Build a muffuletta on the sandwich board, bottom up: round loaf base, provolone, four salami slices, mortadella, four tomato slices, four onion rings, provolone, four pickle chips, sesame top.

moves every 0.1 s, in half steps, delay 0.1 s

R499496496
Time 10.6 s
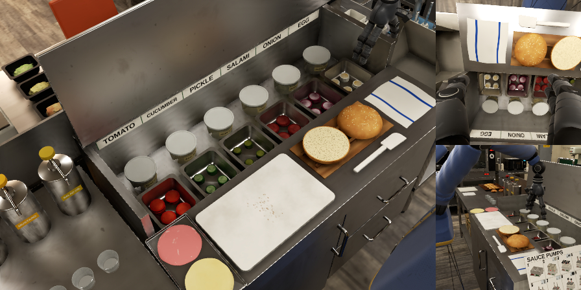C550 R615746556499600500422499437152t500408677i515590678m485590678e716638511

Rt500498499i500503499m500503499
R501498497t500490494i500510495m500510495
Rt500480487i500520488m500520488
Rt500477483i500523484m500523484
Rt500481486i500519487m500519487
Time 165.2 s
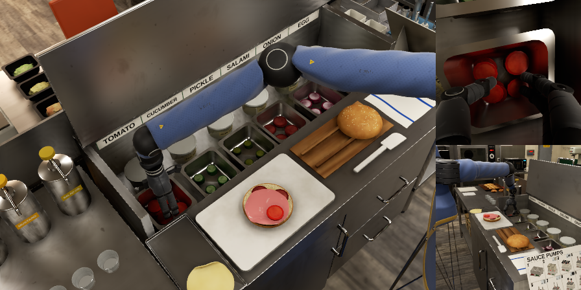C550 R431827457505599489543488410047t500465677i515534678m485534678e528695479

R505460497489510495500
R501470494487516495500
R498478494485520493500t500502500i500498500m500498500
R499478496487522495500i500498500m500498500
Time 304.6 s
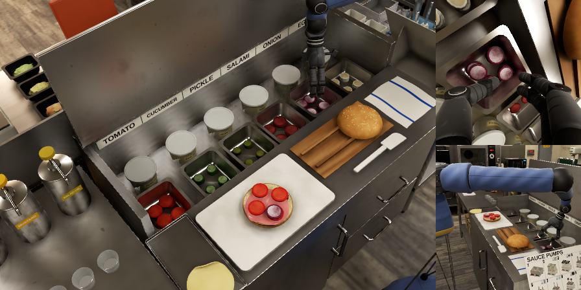C550 R571810572500592460500460408036t500470676i515529678m485529678e671687587

R500480493488520504500i500499500e525510505
R498482494490516502500e519512504
R499488496494512502500t500502500i500499500m500498500e513514505
R501496494497506499500t500501500i500500501m500499500e504514499
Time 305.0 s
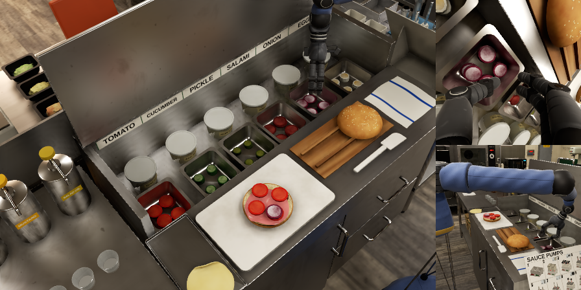C550 R570806571493587452487451413033t500472676i515528678m485527678e677688588

Rt500502500i500499500m500499500
Rt500499500i500499500
hold
hold
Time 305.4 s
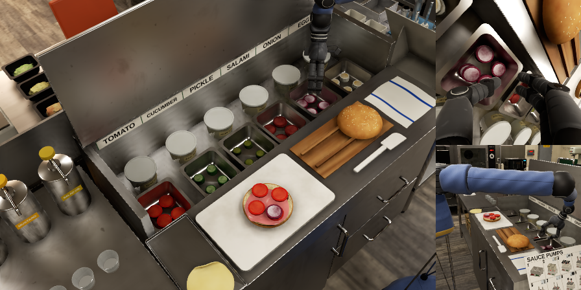C550 R570806571492587451485450415031t500473676i515527678m485526678e679689588

R504510495503500501500
R504526492509500499500
R503538491513500498500
R500544490516500499500t500499500m500501500
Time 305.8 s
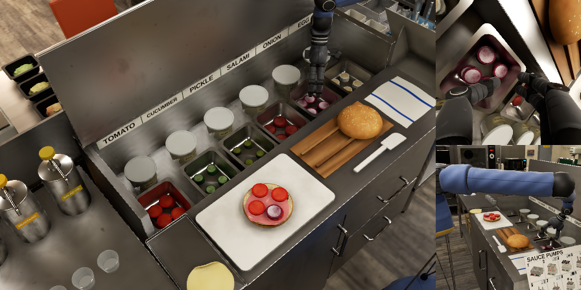C550 R571810570492589455485454413032t500472676i515527678m485526678e679690588

R502550489518500497500
R502552489518500497500
R502546492510500498500
R501538494e479514495
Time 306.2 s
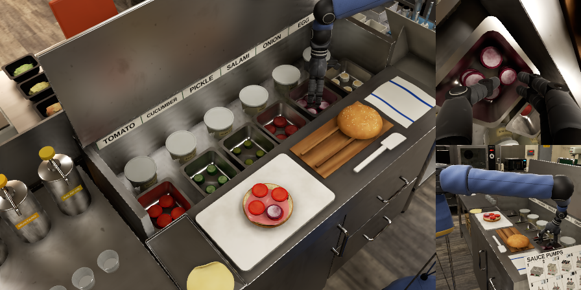C550 R571822569494594465484465408033t500471676i515527678m485527678e677694588

R501532497e481514496
R501530497e488522496
R501518494498500501500t500502500i500499500m500499500
R503506493494500502500t500503500i500497500m500497500
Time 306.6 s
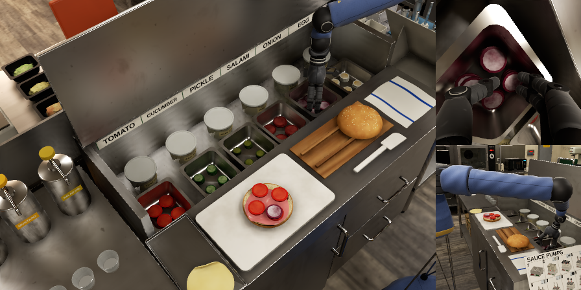C550 R571830569494594465484465408033t500471676i515527678m485527678e674697587

R503498493494500502500t500502500i500499500m500499500
R503498493494500502500t500502500i500498500m500499500
R503498493490500502500m500499500
R504498495488500504500t500502500i500498500
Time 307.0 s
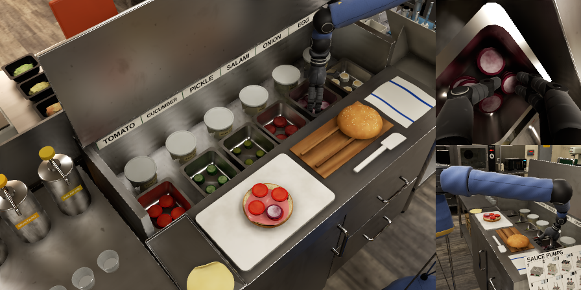C550 R571830568493592460485460410028t500474676i515525678m485525678e675699587

R503494498498500501500m500498500
R503492498510500498500
R500492490t500502500i500499500m500498500
R498494487502500499500i500498500
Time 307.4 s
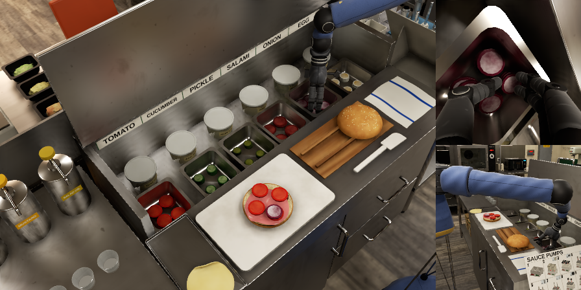C550 R572830568493592461485460409025t500476676i515523678m485523678e676699587

R499494491485500503500
R501492494470500506500t500502499m500499500
R502492499466500507500t500502499i500499500m500498500
R500490500464500508500i500499500
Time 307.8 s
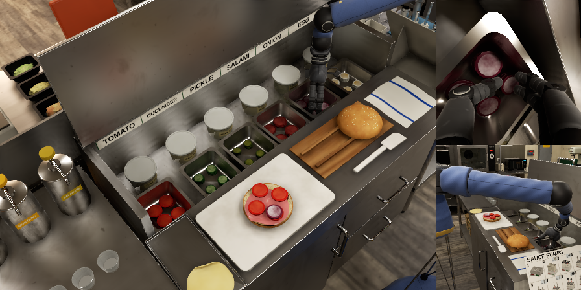C550 R572828566491585448486448416022t500477676i515522678m485522678e676701587

R501488497464502508500m500499500
R502486496466502507500i500499500
R501484494469500507500t500501500
R500484493472500505500
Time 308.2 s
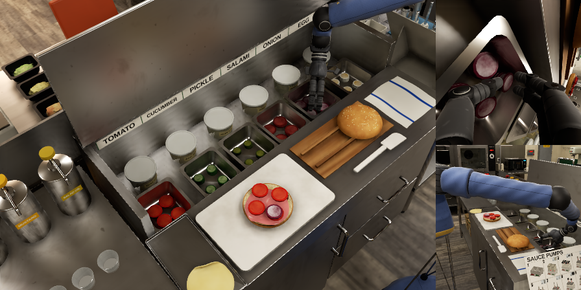C550 R572826566487569428488427432020t500478676i515521678m485520678e674707586

R499484491476500504500t500501500
R500484490479500505500
R501486487481500504500m500499500
R500486486485500503500i500499500
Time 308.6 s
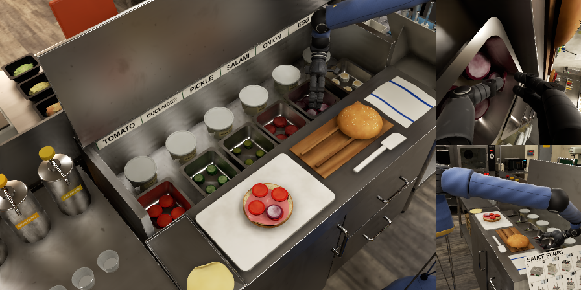C550 R572822564485554417491416446019t500479676i515520678m485520678e670710584

R500488483491500501500t500501500
R500490483494500502500t500498500i500501500m500501500
R499492481t500501500i500499500m500499500
R500496483500500500500t500501500
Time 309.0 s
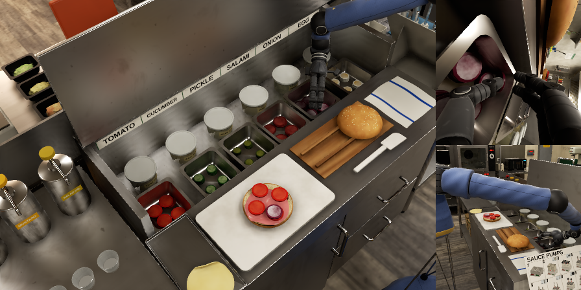C550 R571821561485549414492413452019t500478676i515520678m485520678e669712584

R501502487506500498500
R500504493510500498500
R501502494t500498501i500501501m500501501
Rt500501500i500499500m500499500
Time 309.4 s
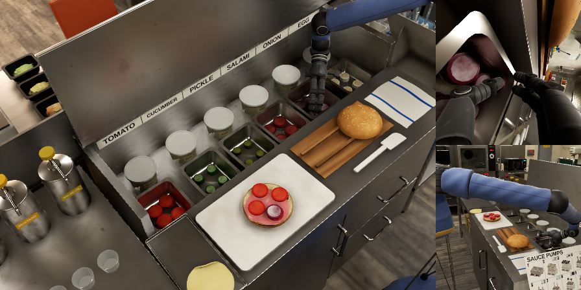C550 R571821560485552416491415448017t500479676i515519678m485519678e671712584

R502498499t500501500
Rt500500501i500499500m500499500
R501498497502502499500t500501500i500498500m500499500
R502502496510512498500t500501500i500499500
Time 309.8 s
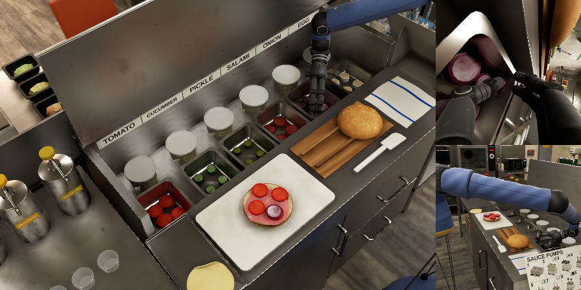C550 R571822560485553416491415448017t500479677i515518678m485518678e672712584

R503504498517522496500t500502499i500498499m500498499
R504502499521528495500t500501500i500499500m500499500e591512512
R501504497520530494500t500502500i500499500m500499500
R497508495520530494500t500501500
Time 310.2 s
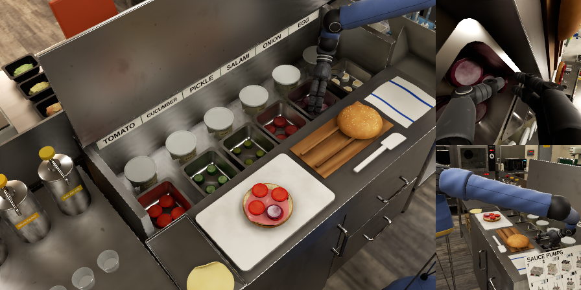C550 R571823560475563427479422440015t500481676i515520678m485517678e687714587

R497512495520530491500
R497514492522530490500
R496518491522530490500
R495522489521532488500
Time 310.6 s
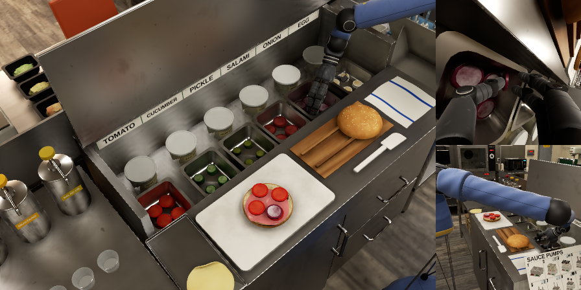C550 R571824561465574442461433437019t500482676i515530680m485517678e700715588

R495526489521530488500
R499522491516518491500
Ri500495499
R502492496503502501500t500501500m500499500
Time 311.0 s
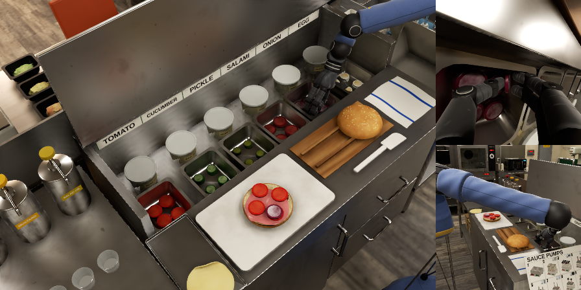C550 R570828560462582456446442438012t500482676i515517678m485517678e704716588

Rt500501500
Rt500502501i500497501m500498501
Rt500503501i500496501m500496501
Rt500504500i500495500m500495500
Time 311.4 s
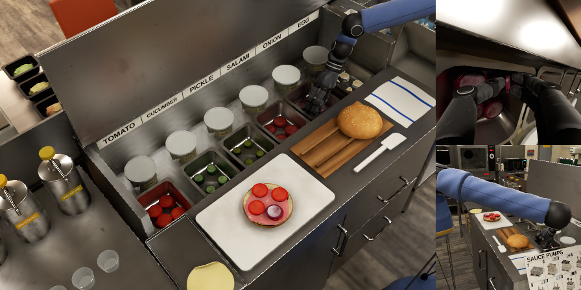C550 R570827560462582457446442438009t500483676i515515678m485515678e705716588

Rt500505500i500494500m500494500
Rt500501500i500498500m500499500
Rt500503499i500498499m500498499
Ri500498498
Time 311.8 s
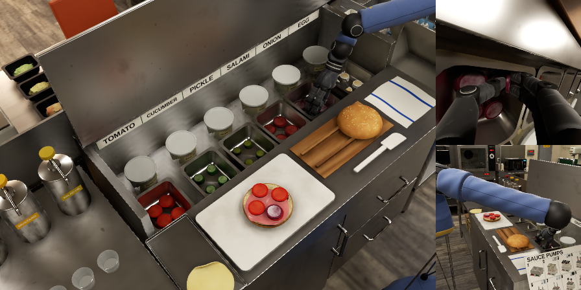C550 R570827560462582457446442438005t500485677i515512679m485513679e705716588

hold
hold
hold
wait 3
R502492499
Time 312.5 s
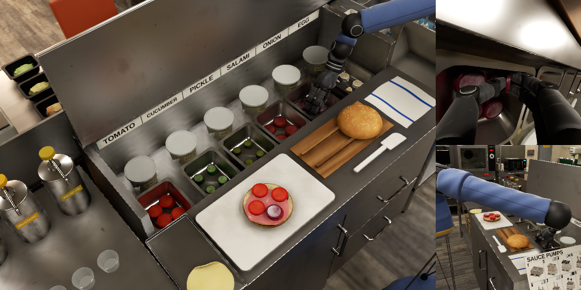C550 R570827560462582457446442438004t500486677i515512678m485513679e705716588

R504486502
R508474504
R510458508
R505432511497500502500
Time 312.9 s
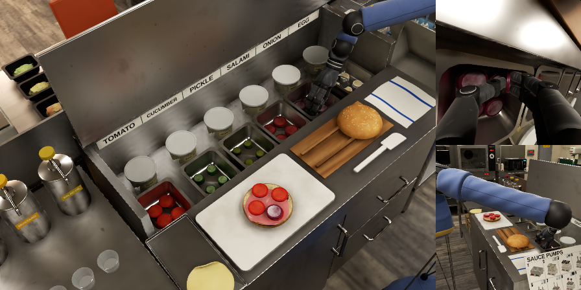C550 R571825561462582457446442438004t500486677i515512678m485513679e707714588

R500412514493500505500e522466504
R499402516492500506500e522464504
R497400514491500508500e524470503
R497400509491500508500e521474502
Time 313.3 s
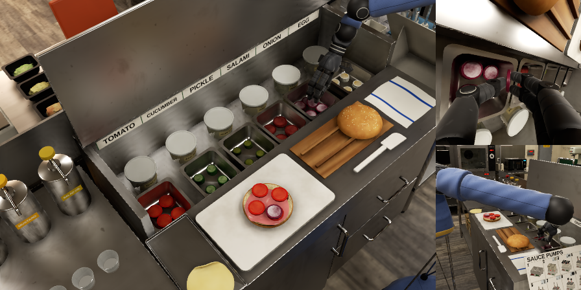C550 R571808564459579454448438441004t500486677i515512678m485513679e712708590

R493400500490500507500e516476501
R482412474490500507500
R472428446493500507500
R466454419495502506500
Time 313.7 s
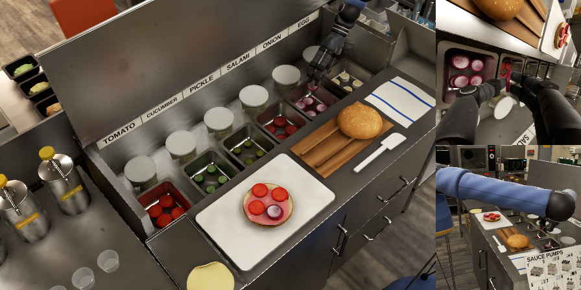C550 R569787564454573449451432445004t500486677i515512678m485513679e716702590

R462476402495502503500
R462494395495500503500e471516500
R463498397496500505500
R463498397
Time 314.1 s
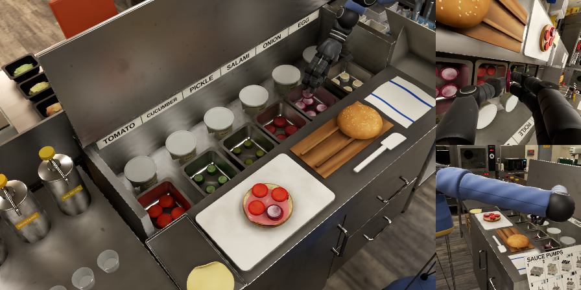C550 R561781544452570447453429448004t500486677i515512678m485513679e712704590

R463498397497502502500
R462498395495502503500
R463498397e456522496
R463496397498500504500e451520495
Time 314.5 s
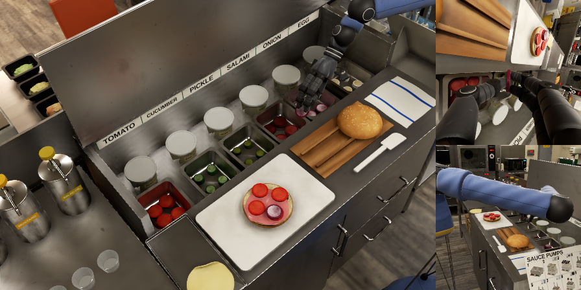C550 R553781522450568446454426451004t500486677i515512678m485513679e703710589

R462498395498502504500e447524493
R464500396498502504500e447532490
R463498397496502505500e443530488
R463498397
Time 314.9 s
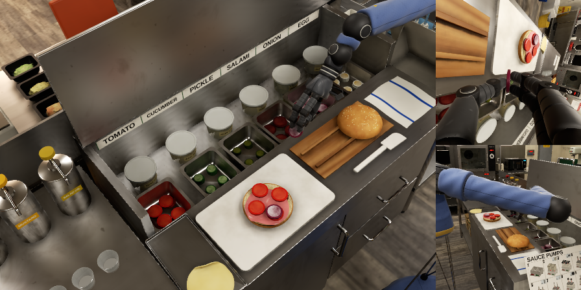C550 R545781499448566445455425452004t500486677i515512678m485513679e691715587

R463498397498500504500
R463498397498500504500
R463498397497502502500e431530477
R463498397497502502500e427524475
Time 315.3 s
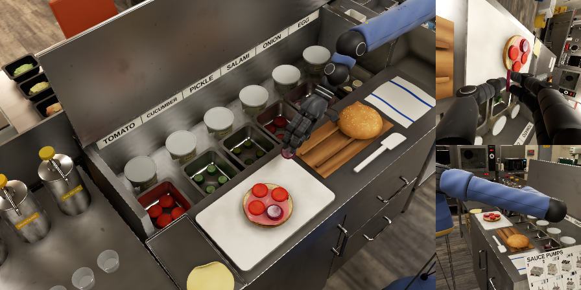C550 R537781477446563444456423454004t500486677i515512678m485513679e675721583

R463498397498502504500e426528471
R465506400498502504500e434538468
R470514414498502504500e443538467
R481532445e470536477
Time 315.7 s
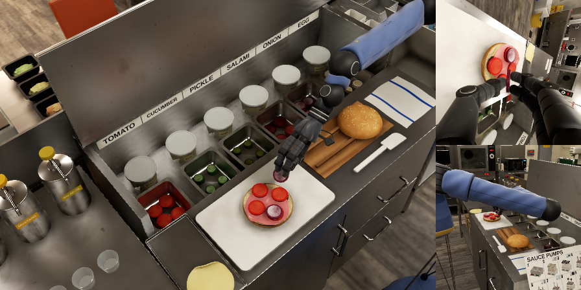C550 R529782455445561444457421456004t500486677i515512678m485513679e658727576

R493546476e495536486
R501542494e510530493
R502530499e509520496
R502516499
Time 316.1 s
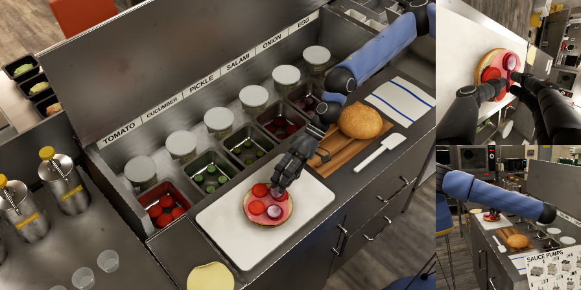C550 R527791448444560443458420457004t500486677i515512678m485513679e654734572

hold
hold
hold
R499494496t500502499i500499500
R498492494t500501500m500499500
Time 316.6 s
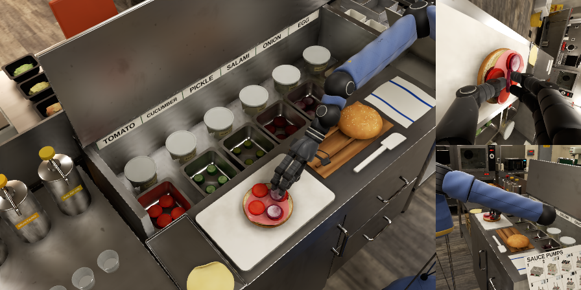C550 R527793448444560443458420457004t500486677i515512678m485513679e654735572

R497490492t500499500i500501500m500501500
R497490495t500497500i500502500m500502500
R503494501t500496500i500503500m500504500
R509496506t500496500i500505500m500505500
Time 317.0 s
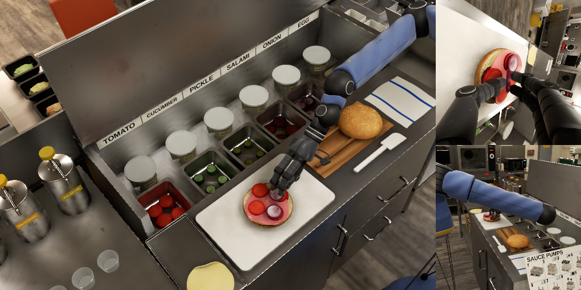C550 R526791447444560443458420457007t500484677i515514679m485514679e653735571

R518498512t500497500
R520496515
R521492517
R519486516m500500499
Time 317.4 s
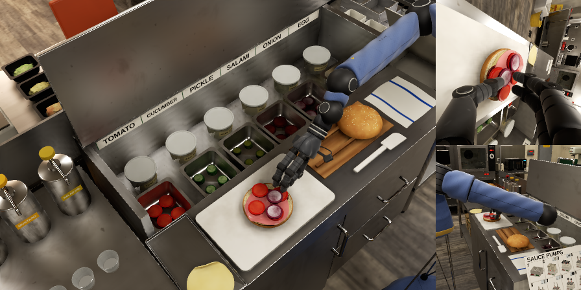C550 R529791450444560443458420457015t500480677i515518679m485518679e657734573

R515472511
R514462513e516468516
R520472547507500493500
R530490582513502486500i500499499
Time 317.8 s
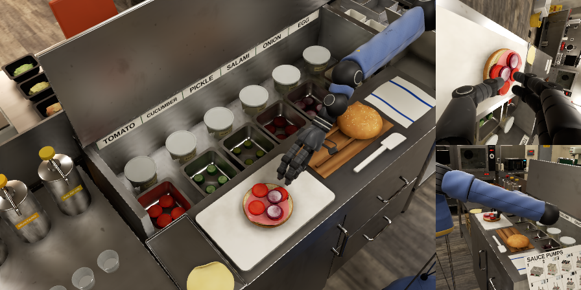C550 R533786454444560444458420457016t500480677i515518679m485518678e661730576

R534498598515504483500
R535498600516502481500e531442524
R532498599516502481500e530440523
R531500598516504481500e527448518
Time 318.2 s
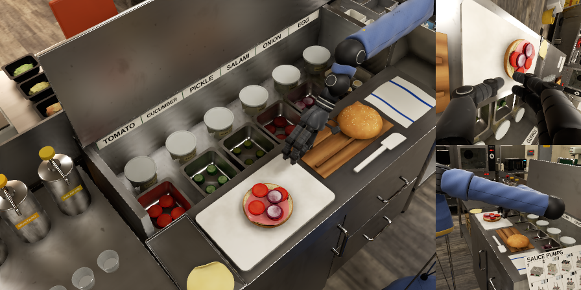C550 R539785474450571451449430450015t500480677i515517678m485518678e669719582

R532500599516504481500e525452515
R534500598516502481500e521454512
R535498600518502480500e521454512
R533498601518504480500e513458508
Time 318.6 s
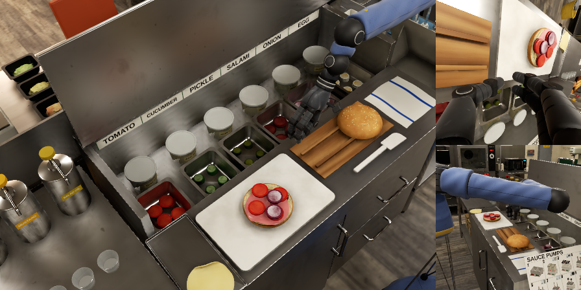C550 R546786497458582461440443444015t500480677i515517678m485518678e675708586

R532498599518504480500e513458508
R532500599516504481500
R533504597516504481500
R533508597516504481500
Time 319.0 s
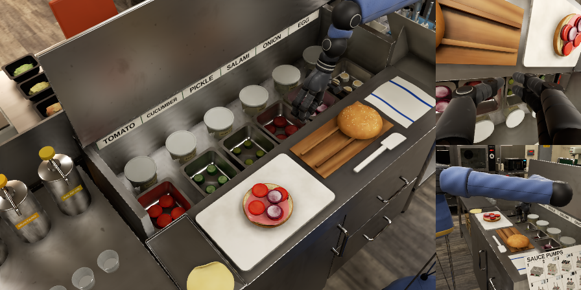C550 R553786519468591472432458440015t500480677i515517678m485518678e678700588

R531518590516502481500
R528526586515502483500e493484500
R527536581513502484500e492492498
R525542575513502484500e486494497
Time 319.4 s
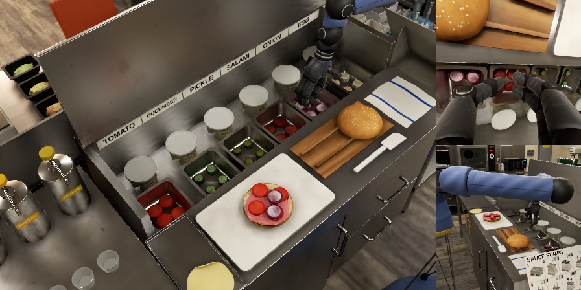C550 R560791540479596483426473438015t500480677i515517678m485518678e679695588

R525548571513504486500e484478499
R524550566513504486500e479484498
R524546566513502486500e481496496
R523550565511502488500
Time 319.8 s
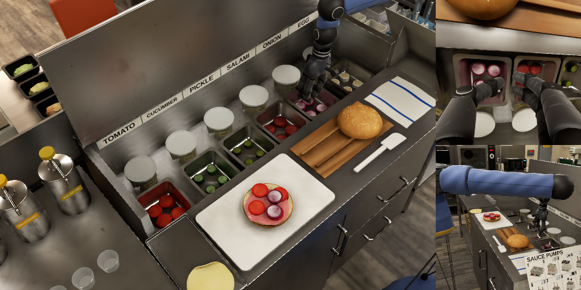C550 R565801557489599491423486438015t500480677i515517678m485518678e677692588

R522552563511502488500
R521552556509502489500
R517550542507502493500
R515550526505500497500
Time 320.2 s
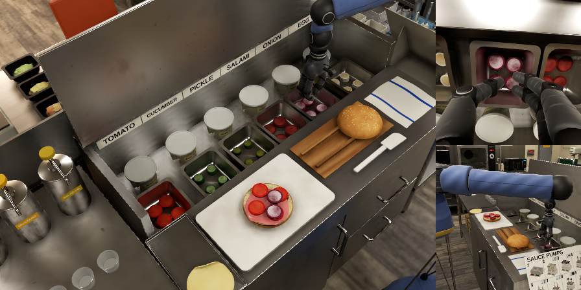C550 R569813571498600498421497439015t500480677i515517678m485518678e673695587

R517544515504500499500
R519536514
R522520511
R524504513e519498504
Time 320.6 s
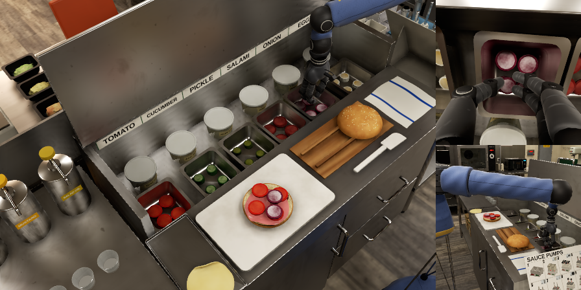C550 R573824577500600500421500439015t500480677i515517678m485518678e674700587

R521496512
R520496511
R520498511
R518498512
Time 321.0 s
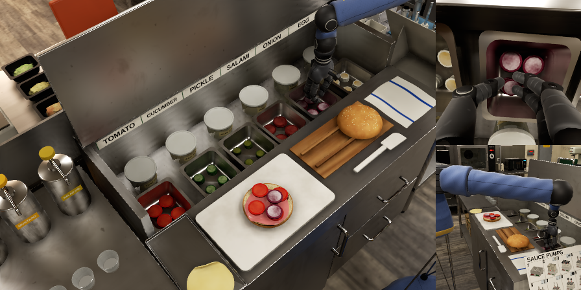C550 R577824580500600500421500439014t500481677i515517678m485518678e678699588

R512498506
Rt500499500
hold
hold
R495496493
